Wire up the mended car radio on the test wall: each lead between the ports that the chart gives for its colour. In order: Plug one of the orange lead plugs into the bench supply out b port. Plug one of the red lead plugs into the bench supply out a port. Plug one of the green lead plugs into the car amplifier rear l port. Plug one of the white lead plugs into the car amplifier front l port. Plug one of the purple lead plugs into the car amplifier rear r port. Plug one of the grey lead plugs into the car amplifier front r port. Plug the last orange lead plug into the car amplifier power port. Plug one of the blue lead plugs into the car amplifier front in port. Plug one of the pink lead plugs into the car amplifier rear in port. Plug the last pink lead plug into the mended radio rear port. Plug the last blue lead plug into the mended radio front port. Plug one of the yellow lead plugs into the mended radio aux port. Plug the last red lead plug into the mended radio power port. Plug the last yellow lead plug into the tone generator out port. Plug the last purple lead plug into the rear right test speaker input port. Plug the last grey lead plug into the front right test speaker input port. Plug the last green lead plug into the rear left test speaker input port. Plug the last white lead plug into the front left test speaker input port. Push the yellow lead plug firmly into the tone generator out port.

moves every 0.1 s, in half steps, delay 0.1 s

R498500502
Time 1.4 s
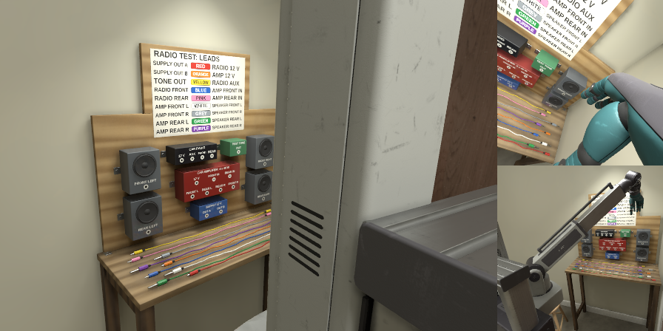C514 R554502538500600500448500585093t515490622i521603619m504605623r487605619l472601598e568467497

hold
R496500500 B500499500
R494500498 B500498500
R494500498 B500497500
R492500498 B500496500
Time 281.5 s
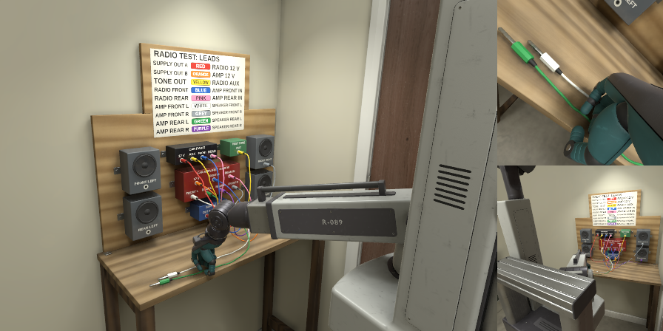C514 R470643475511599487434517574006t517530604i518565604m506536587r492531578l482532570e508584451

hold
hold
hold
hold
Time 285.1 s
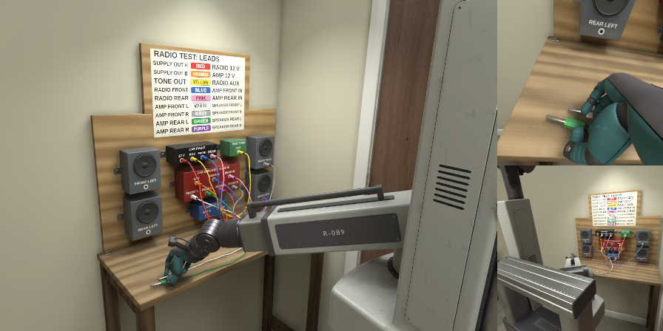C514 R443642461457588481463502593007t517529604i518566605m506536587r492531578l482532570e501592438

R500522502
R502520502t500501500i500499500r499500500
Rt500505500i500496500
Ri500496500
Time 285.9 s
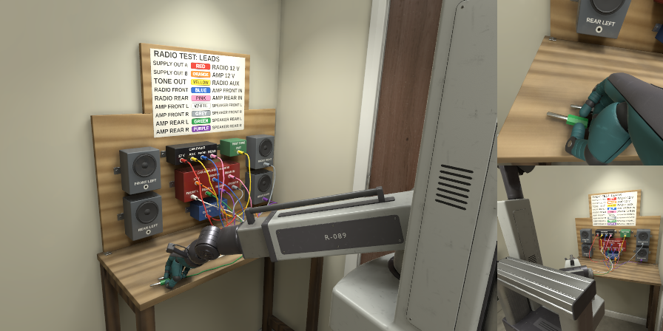C514 R443643462456589485465499593000t518535604i519559604m506536587r491531578l482532570e501594437

Rt500499500i500499500
Rt501511494i502490494m501499498r500500498l501500499
Rt503520486i504483486m501498496r500499496l501499496
Rt502519488i503484487m501498496l502499496
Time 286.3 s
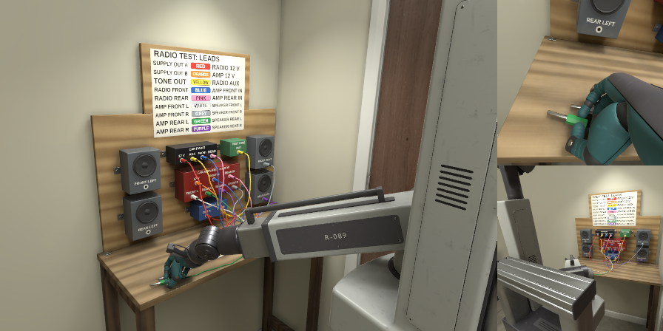C514 R443643462456589485465499593000t518535604i521557604m506536586r491531577l482532570e501594437

R500514500t502521486i503482486m501498496r500499496l502499496
R502508498t502522484i504482486m501498496r500499496l502500496
R502500498t502523482i504482486m501498496r500499496l501500497
R500490500t502524481m501499496r500499496l501500497
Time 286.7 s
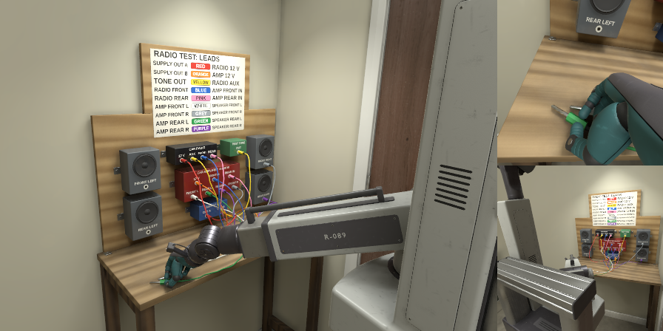C514 R443643462456589484465500594000t519535606i519556602m506533581r491529573l483531564e501594437

R502474500i504482486m500499496r500499496l501500497
R504462498m500499496r500499496
R504466498t501520485i503485489m500499496r500499496l500500497
R504474498t501516488i503488492m500499496r500500496l500500497
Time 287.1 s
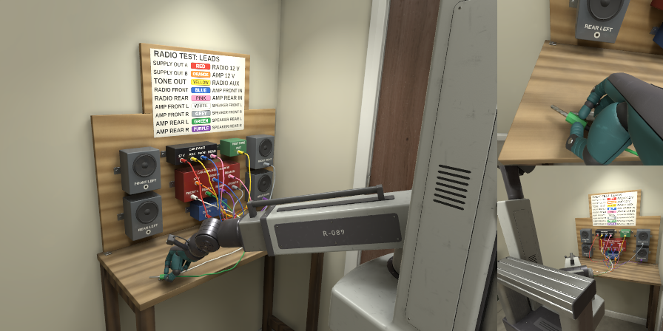C514 R444637461456588482465501594000t519535606i520556603m507532576r492528568l483531559e502588437

R502486500m500499496
Rm500500497r500500497
hold
R502500502i503487491m500501498r500501498
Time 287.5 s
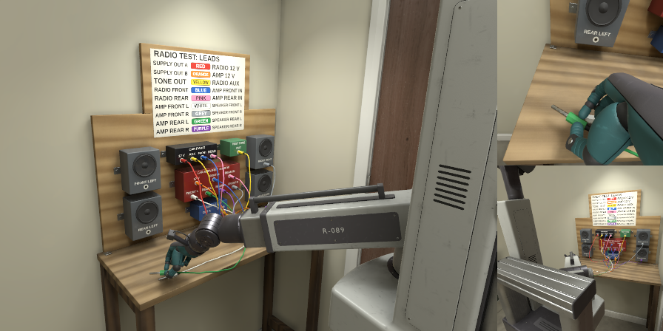C514 R444635460456588482465501594000t519535606i519556603m507532572r492528565l483531557e502587436

hold
hold
hold
R491496516498504500500
R478496529498510498500
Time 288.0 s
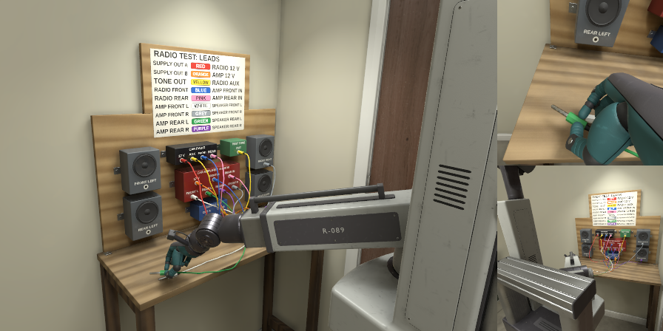C514 R444635461456588482465502594000t519535606i519556603m507532570r492529565l483531557e501586437

R463508548496518498500
R453520562494522498500
R453528560494522498500t501517487i503486490m500500499r500500498
R461532548496518500500t501520484i504484487
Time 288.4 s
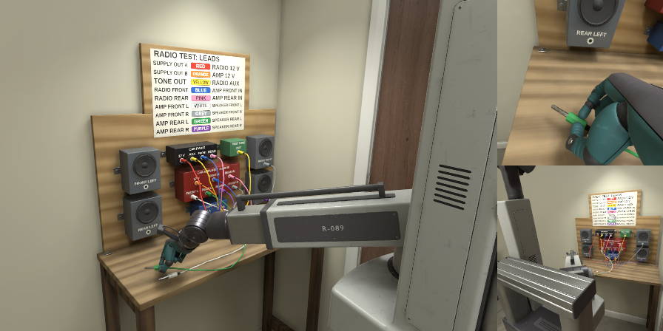C514 R435637472455588485478506597000t519535606i519556603m507532570r492529565l483531557e488589445

R481530527t502523482i505481485
R495524510500502500500t502525478i505479482
R500516504t502525479l501500500
R500512502t501519487i503485489
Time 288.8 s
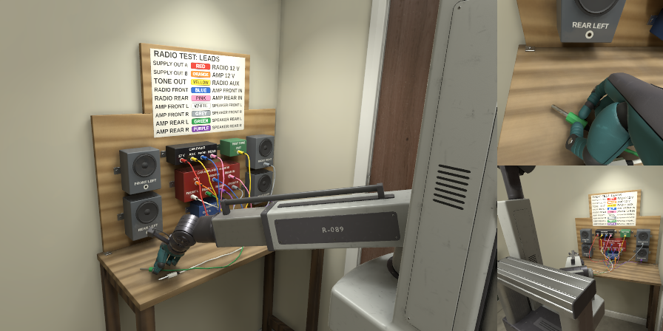C514 R431643476455588486484507598000t519535606i519556603m507532570r492529564l483531557e484593447

Rt500507496i501495497r500500499l501500500
R500510502t500499500i500501501r500500501l500500501
Ri499501501r500500501
Rt499499500i499501501r499500500
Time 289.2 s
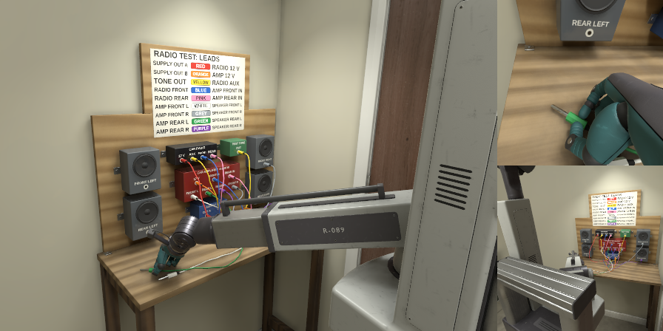C514 R431644476454588487484507599000t520535606i520556603m507532570r492529564l483531557e484594447

Rt499498501i499501501r500500499
Rt499496500i499504501
Rt498493500i499509502m500500504r500500503l500500503
Rt496491499i498513502m500501507r499501506l500500505
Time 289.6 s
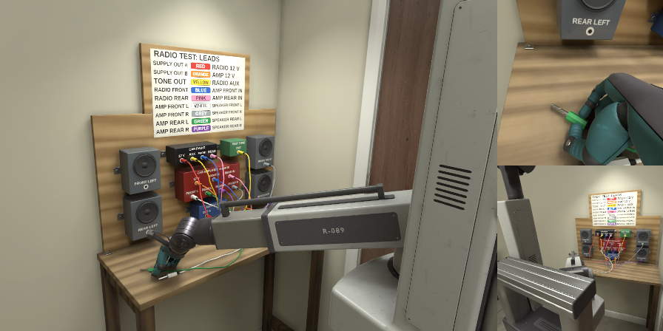C514 R431644476455588487484507599000t520532606i519558603m507532570r492529565l483531557e484594447

Rt497491499m500502512l500501509
Rt499497498i499509502r499503506l500501506
Rt501502499i499507502m499502506r500502505
Rt501504499m499501503r500501503l500501502
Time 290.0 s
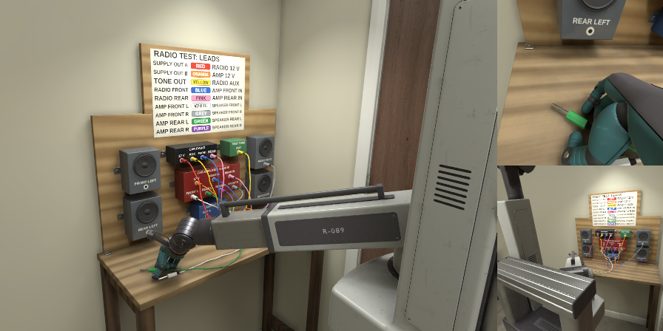C514 R431644476455588487484507599013t517523604i518568604m507534581r491531573l482531565e484594447

Rm500501503r500500502l500501502
Ri498504503m500501503r500500503l500501505
Rm500501503
hold
hold
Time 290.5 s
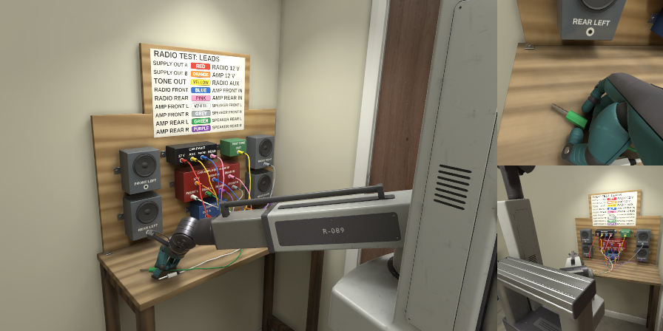C514 R431644476454588487484506599010t517527604i517569605m506536586r492531578l482532569e484594447

Rl500500501
Ri499503503
R500502502
R500500502
R500500502
hold
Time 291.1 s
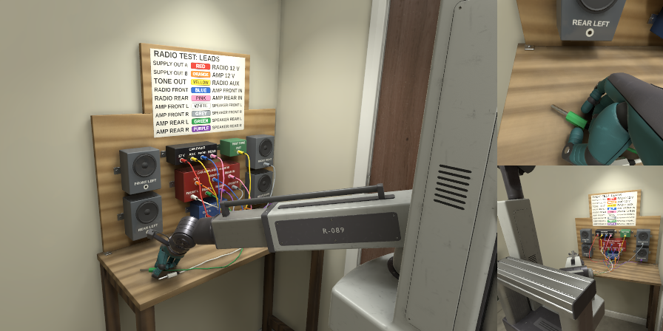C514 R431643476455588487484506599010t517527604i517569606m506536586r492531578l482532570e484594447

hold
R500502500498508500500i499502501
R498502500498514500500
R498506498500518500500i499501500
R500510498500518500500
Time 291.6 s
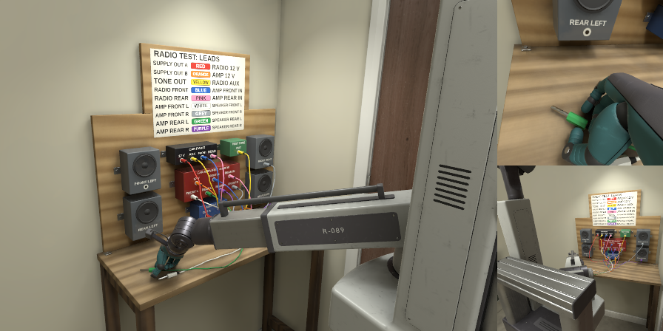C514 R430643476454588490491507599011t517527604i517570606m506536586r492531578l482532570e482594445

R500512500498512500500
R500514500t500501500i500499500
Rt500505500i500496500
hold
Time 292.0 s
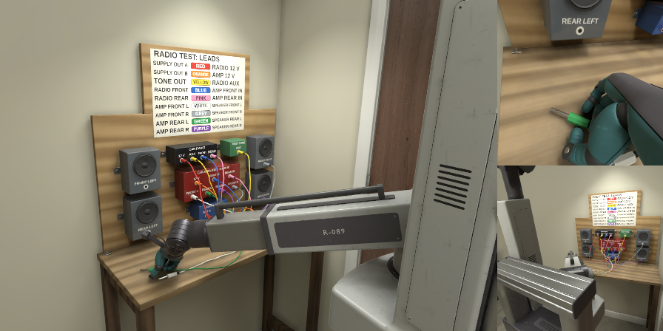C514 R430644476453588494498506600010t517527604i518569604m506536586r492531578l482532570e481594444

Ri500497501
Ri500497501
Rt500501500i500497501
Rt500502500i500497501
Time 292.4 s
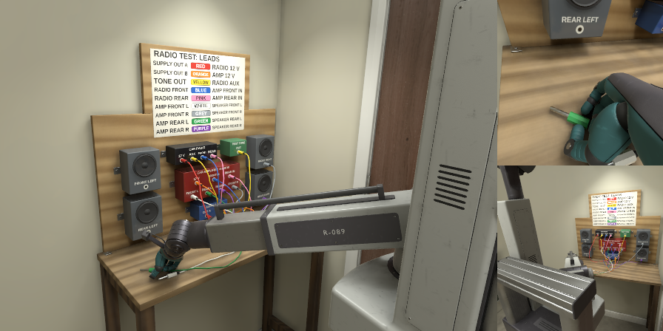C514 R430644476453588493498506600003t517532604i518564603m506536586r492531578l482532570e481595444

Rt500503500i500497501
Rt500503500i500497501
Rt500501500i500501502
Rt501511495i502491496m500500498r500499498l501500499
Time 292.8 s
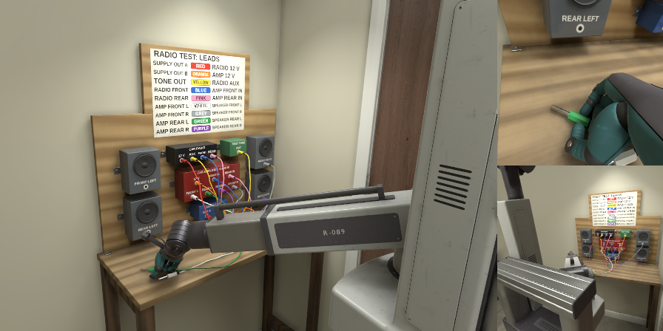C514 R430645476453588493498507600000t518534604i519560603m506536586r492531578l482532570e481595444

Rt502522486i504481487m500498496r500499496l501499496
Rt504529479i506475479m500498496l502499496
R500500502m500498496r500499496l502499496
R500496502t504529479m500498496r500499496l502500496
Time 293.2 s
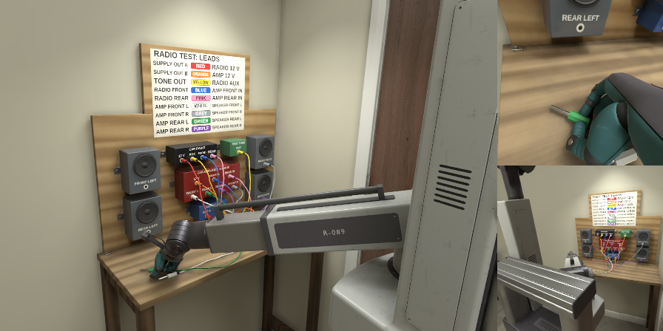C514 R430645476453588493498507600000t518536604i519557602m506534583r492530575l483531566e481594444

R502488502t505529477m500499496r500499496l501499496
R502480502t505527478i506479482m500499496r500499496l501499496
R502470500t504524481i504481486m500499496r500499496l500499496
R504464498t503520485i503484489m500499496r500499496l500500496
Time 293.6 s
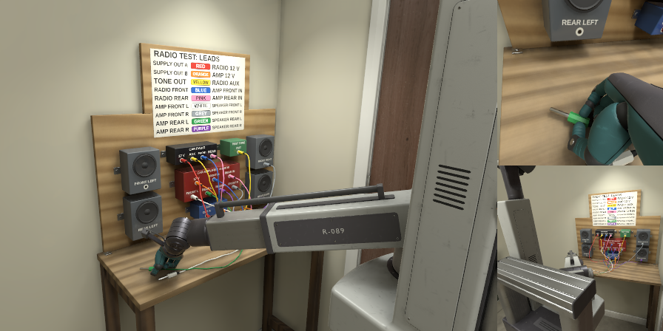C514 R430641476453588493498507600000t517536605i519557602m507533578r492529571l484530561e481591443

R504466498t503515489i503488492m500499496r500499496l500500497
R504474498t503514490i502489493m500499496r500500496l500500498
R502484500m500500496r500500496l500501498
hold
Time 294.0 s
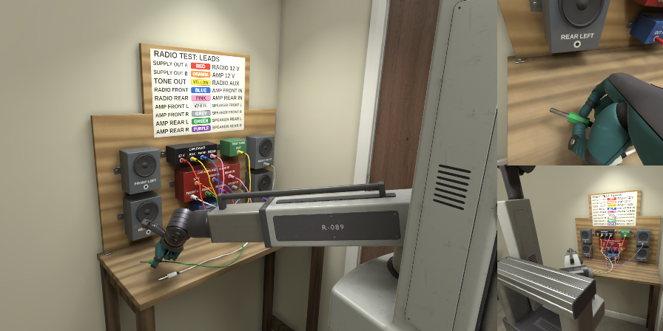C514 R431635475453588493498507600000t516536605i519558603m507531573r492528566l483530557e482586443

hold
Rm500501498r500501498l501500501
hold
R502496506500504500500
R499490512502510500500
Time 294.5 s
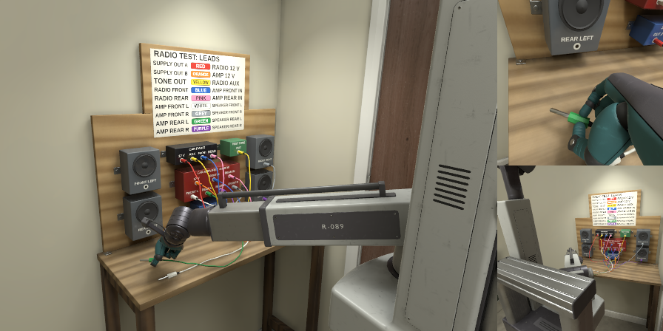C514 R431634475453588493499507600000t516536605i519558603m507533570r492529564l484531556e482586443

R497488520502518500500
R497486526502524500500
R496486532502530500500
R496488536504534500500
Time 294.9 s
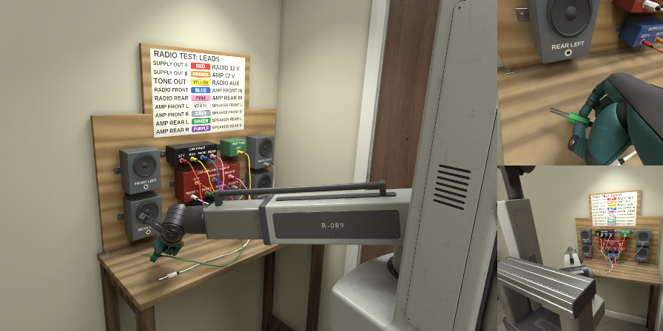C514 R430632480452588502514506599000t516536605i519558603m507533570r492529564l484531556e476584443

R494492536504536498500
R494494534504538498500t503515489i503487491l500500501
R494494534504536500500t503515490
R492496534504536500500t503514491i503488492
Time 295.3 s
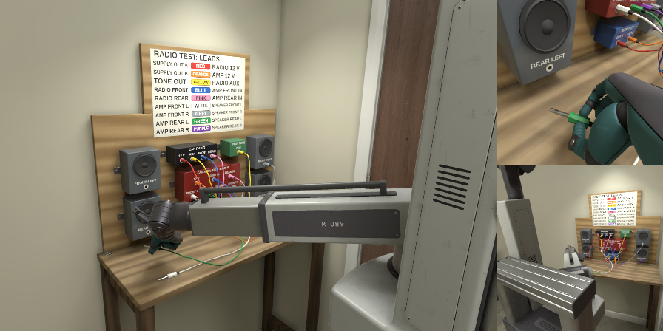C514 R429630487455588515538503593000t516536605i519558603m507533570r492529564l484531556e469583444

R492498536504536500500
R490498536504536500500
R490500534502532498500
R490500532502526498500
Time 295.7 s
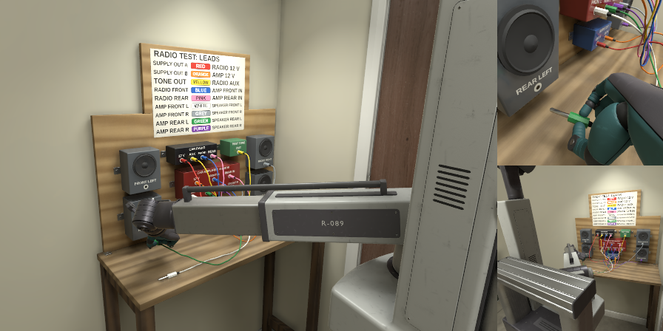C514 R428629495461587530562501579000t517536605i519557602m507533570r492529564l483531556e457584448

R491500526502520500500
R493502520502512500500
hold
R502500504500502500500
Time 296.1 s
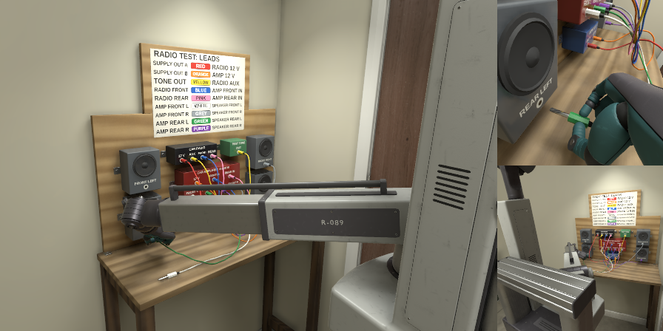C514 R426630501466587537573499568000t517536605i519557602m507533570r492529564l483531556e448585453

hold
hold
R498498504
R496498508
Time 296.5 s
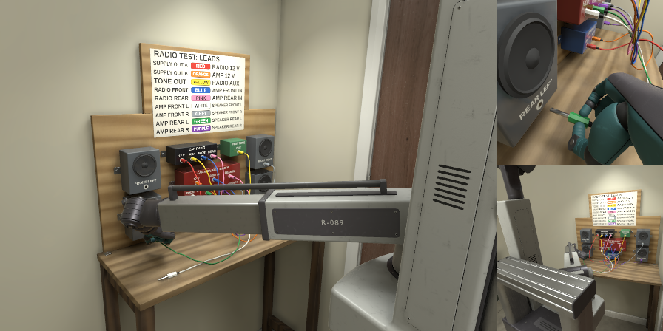C514 R426629501467587537574500568000t517536605i519557602m507533570r492529564l483531556e448585453

R493498512500498500500
R491496512
R491496512
R493498510
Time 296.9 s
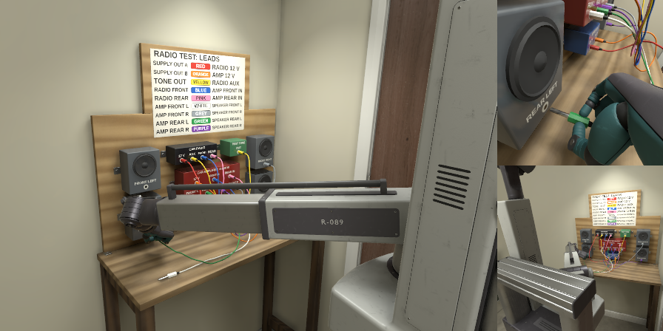C514 R424629503466587537573499568000t517536605i519557602m507533570r492529564l483531556e446585455

R496500508
R498500506
hold
hold
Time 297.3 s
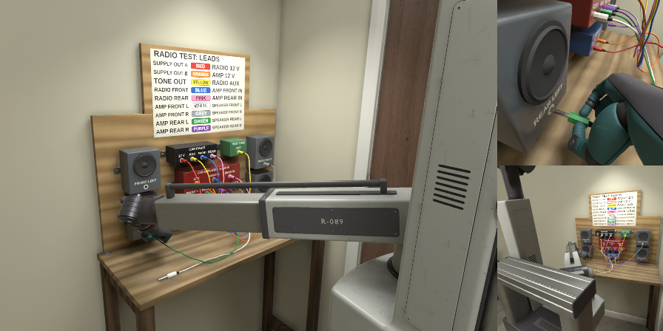C514 R423629504466587537573499568000t517536605i519557602m507533570r492529564l483531556e446585456

hold
R498500502
R496500506
R493500510
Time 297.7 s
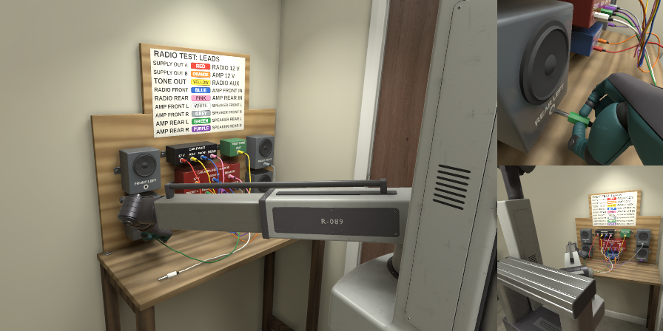C514 R422629504466587537573499568000t517536605i519557602m507533570r492529564l483531556e445585456

R491500514
R489500513
R487500515t503515490i503487491
R485502519t504518488i504484489
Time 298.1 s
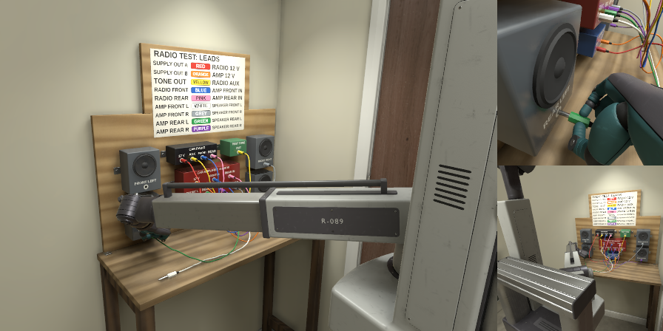C514 R420629507466587537573499568000t516536605i519557602m507533570r492529564l483531556e443585458

R487502519t504521485i504482486
R485504519t505523483i505480484
R481504523t506525480i505478481
R483504521t507528478i506477479
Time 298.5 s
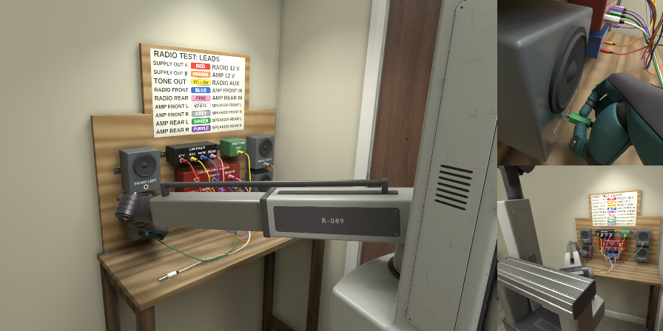C514 R418629509466587537573499568000t515537604i519557602m507533570r492529564l483531556e440585461

R487502517
Rt507528476i506477480
R489502515
hold
hold
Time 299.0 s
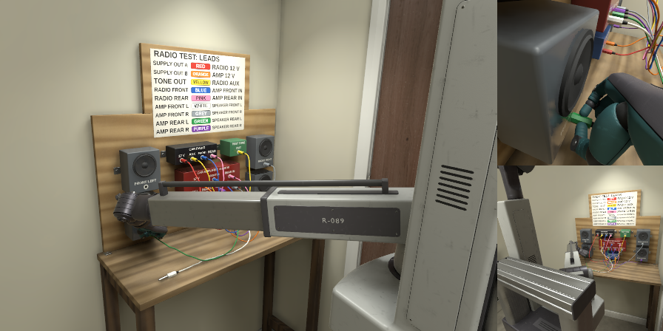C514 R418629510466586537573499568000t514538604i519558602m507533570r492529564l483531556e440585461

R493502512
R496502508
R498500504
R500500500t506522484i505481486
Rt502508495i502493496r500500499
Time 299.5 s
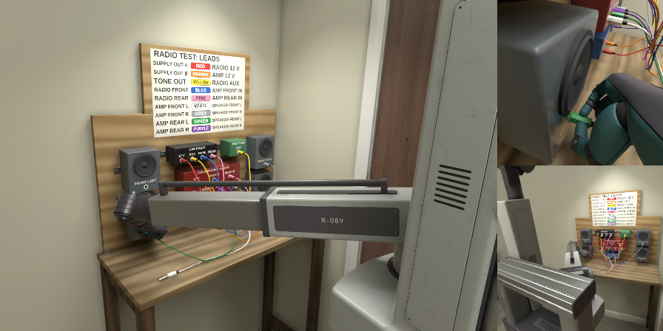C514 R418628509466586537573499568000t514538604i519558602m507533570r492529564l483531556e440585461

R500502502t499500500i500501500r500499500l500500499
R500502504500500500500t500499500r499500500l500500499
Rt499499499r500501500l500500501
Rt500499499i499500500r500501500l500500501
Rt500497500i500502500
Rt501494501i499505501m500500504r500500503l500500502
